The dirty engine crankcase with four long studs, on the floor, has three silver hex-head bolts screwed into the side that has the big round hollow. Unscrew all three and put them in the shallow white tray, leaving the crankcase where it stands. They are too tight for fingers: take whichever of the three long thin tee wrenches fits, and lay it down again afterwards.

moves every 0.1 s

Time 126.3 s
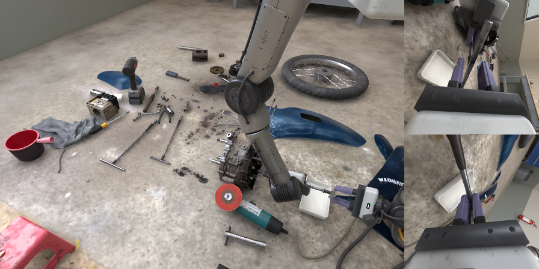C543 R593682380558560555520424562008e532585383 L612675365421526556515420559030e668587363

L492502505494502504500
hold
hold
hold
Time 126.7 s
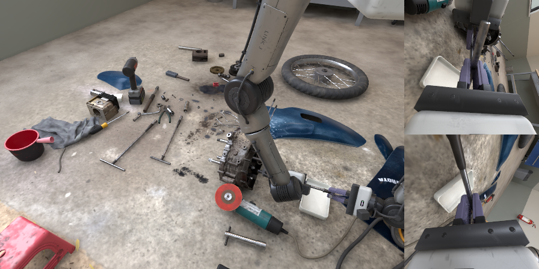C543 R593682380558560555519424562008e532585383 L610675366421526556519424562010e667587362

hold
hold
hold
hold
L499499500519494487500
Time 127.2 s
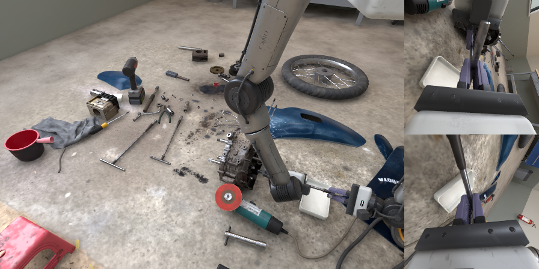C543 R593682380559560555519424562008e532585383 L610675366421526556517422561010e667587362

L499499500537488475500e498500503
L499500500544486470500
L499500501544485469500
L499499501545485468500
